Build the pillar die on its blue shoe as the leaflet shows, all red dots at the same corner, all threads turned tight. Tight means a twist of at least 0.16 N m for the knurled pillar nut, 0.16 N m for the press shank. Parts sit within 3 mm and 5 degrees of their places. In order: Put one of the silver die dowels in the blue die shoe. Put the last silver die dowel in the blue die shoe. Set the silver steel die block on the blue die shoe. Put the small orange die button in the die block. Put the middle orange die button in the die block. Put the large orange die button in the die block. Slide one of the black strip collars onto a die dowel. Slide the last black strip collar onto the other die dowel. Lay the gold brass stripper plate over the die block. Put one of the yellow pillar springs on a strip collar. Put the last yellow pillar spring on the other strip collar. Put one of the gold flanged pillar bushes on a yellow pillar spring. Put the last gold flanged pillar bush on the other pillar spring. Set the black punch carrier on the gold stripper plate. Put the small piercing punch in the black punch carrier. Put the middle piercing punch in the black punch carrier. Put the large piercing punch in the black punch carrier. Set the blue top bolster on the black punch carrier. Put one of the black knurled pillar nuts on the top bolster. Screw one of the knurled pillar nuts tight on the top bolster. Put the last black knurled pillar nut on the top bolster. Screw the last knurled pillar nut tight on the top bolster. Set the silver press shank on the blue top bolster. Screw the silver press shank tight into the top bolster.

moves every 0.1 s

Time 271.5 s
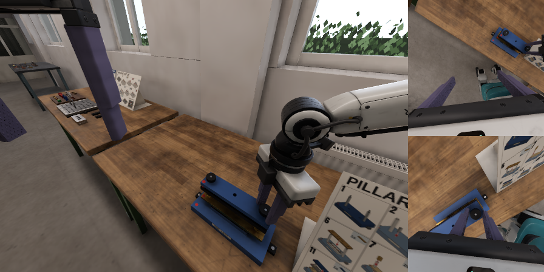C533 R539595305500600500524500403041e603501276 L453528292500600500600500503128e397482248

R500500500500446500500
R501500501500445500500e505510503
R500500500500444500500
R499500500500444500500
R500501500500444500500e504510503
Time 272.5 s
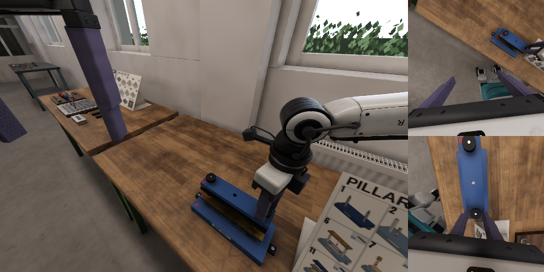C533 R539595305500600500572500570041e608512279 L453528292500600500600500503128e396482248

R500500500500444500500e502508502
R500500500500444500500
R500500500500444500500
R500501500500444500500e501506501
R500501500499444500500
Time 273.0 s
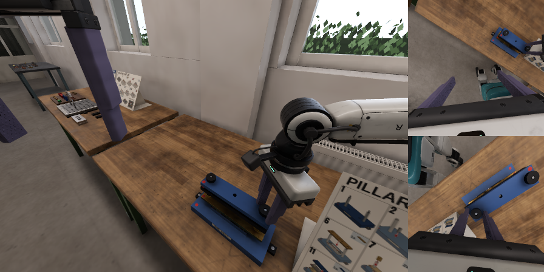C533 R539596305500600500474500597041e609517280 L453528292500600500600500503128e396482248

R500500500500444500500
R500500500500445500500e501506502
R500500500500444500500
R500500500500444499500
R500500500500444499500e500505502
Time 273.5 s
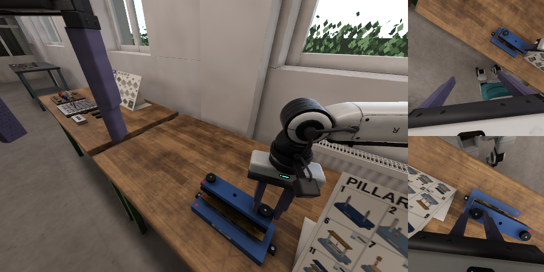C533 R539596305500600500406500535041e610521281 L453528292500600500600500503128e396482248

R500500500500444500500
R500500500500444500500
R500500500500444500500e500504501
R500500500500448500460
R500500500500468500500
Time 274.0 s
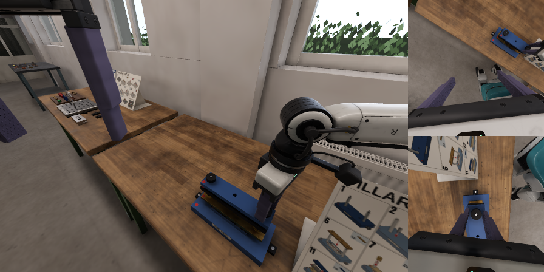C533 R539595305500600500423500436041e611523282 L453528292500600500600500503128e396482248

R500500500500489500500
hold
hold
hold
hold
hold
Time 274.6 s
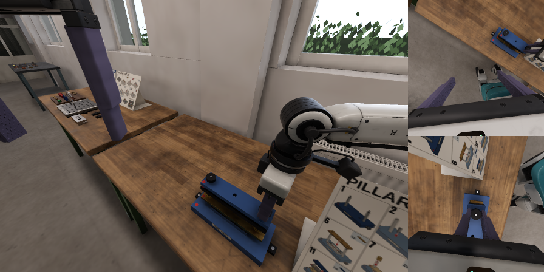C533 R539595305500600500436500423029e611524282 L453528292500600500600500503128e397482248

R500500500500523499500
R500500500500547499500e498493500
R500500500500555500500
R501500500500556500500
R501500500500556500500e499493498
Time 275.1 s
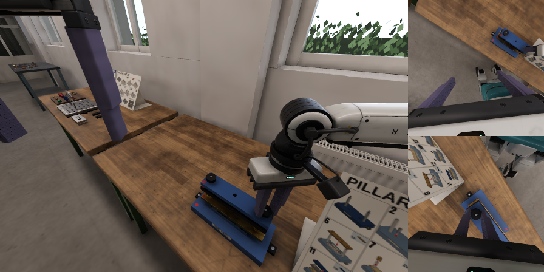C533 R539596305500600500400500499029e611522281 L453528292500600500600500503128e397482248

R501500500500556500500
R501500501500556500500
R501500500500556500500e498491498
R501500500500556500500
R501500500500556500500
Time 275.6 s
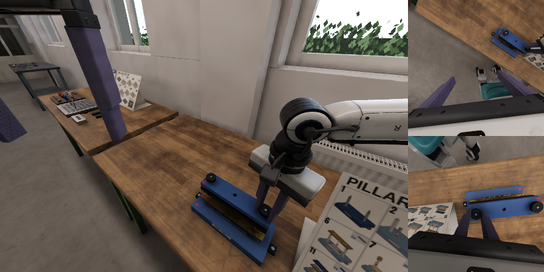C533 R539595305500600500441500581029e610518281 L453528292500600500600500503128e397482248

R501500500500556500500
R502500500500556500500e498490497
R502500500500556500500
R502500500500556500500
R502500500500556500500
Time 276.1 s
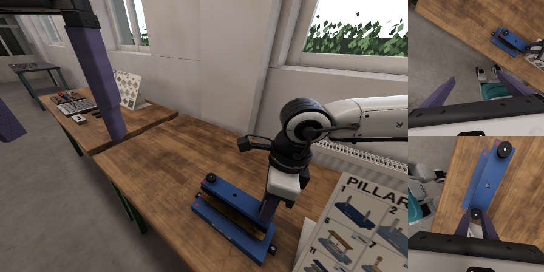C533 R539596305500600500541500591029e609514280 L453528292500600500600500503128e397482248

R502500499500556500500e497490497
R501500499500556500500
R501500499500556500500
R501500499500556500500
R501500499500556500500e496489497
